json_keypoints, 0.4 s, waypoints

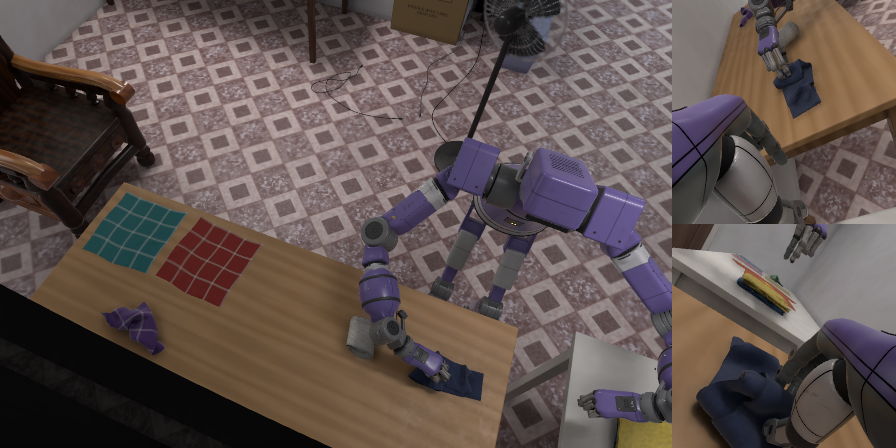R 552 -60 836, 5 42 -91, 9 90 42, 25, tips 15 24 124, 24 62 126, 6 65 125, -10 40 66. L 501 317 972, 1 0 -100, -26 97 0, 24, tips 15 -19 124, 15 -74 125, 7 -43 74, -10 -40 66. Base. Camera 964 -211 2184, -47 -21 -86, -43 90 1
{"right": {"points": [546.7, -110.4, 945.2, 550.1, -80.5, 826.9, 554.3, -40.3, 845.6], "thumb": [14.8, 24.4, 124.4], "index": [24.0, 62.4, 125.6], "middle": [6.0, 65.4, 125.3], "ring": [-10.0, 40.2, 65.8]}, "left": {"points": [500.3, 317.1, 1091.8, 495.2, 338.6, 971.8, 506.7, 295.9, 971.8], "thumb": [14.9, -19.3, 124.2], "index": [15.0, -73.9, 125.4], "middle": [6.6, -43.1, 74.3], "ring": [-10.0, -40.0, 65.8]}, "base": [0.0, 0.0, 0.000]}

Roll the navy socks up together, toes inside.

{"right": {"points": [546.7, -108.8, 942.4, 550.8, -72.0, 827.3, 553.6, -45.3, 839.7], "thumb": [14.8, 32.1, 124.5], "index": [24.0, 53.9, 125.8], "middle": [6.0, 57.6, 125.4], "ring": [-10.0, 40.9, 65.4]}, "left": {"points": [500.4, 317.2, 1091.7, 495.3, 338.6, 971.7, 506.8, 296.2, 971.7], "thumb": [14.7, -19.1, 124.0], "index": [14.9, -73.6, 125.4], "middle": [6.5, -43.2, 74.5], "ring": [-10.0, -40.0, 65.9]}, "base": [0.0, -0.1, 0.000]}
